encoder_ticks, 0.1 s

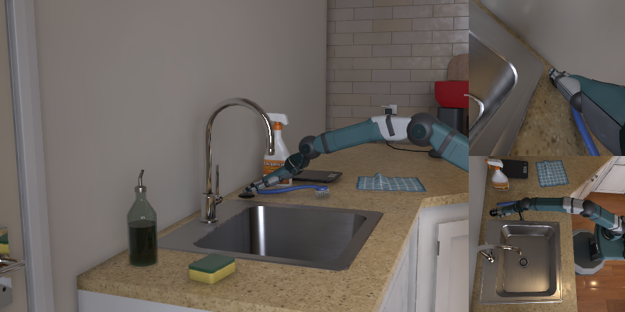R joints 8 52 56 30 0, 825 -98 903, 9 -2 -100, 99 -14 9, 31, tips 55 104 74, 27 145 94, 5 155 100. Torso joints 514. Camera 186 1733 1387, 38 -91 -16, -92 -39 -1
2144,2644,2683,2388,2045,31,55,104,74,27,145,94,5,155,100,514

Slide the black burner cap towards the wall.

2148,2559,2836,2330,2045,29,56,104,74,27,144,96,5,152,104,514
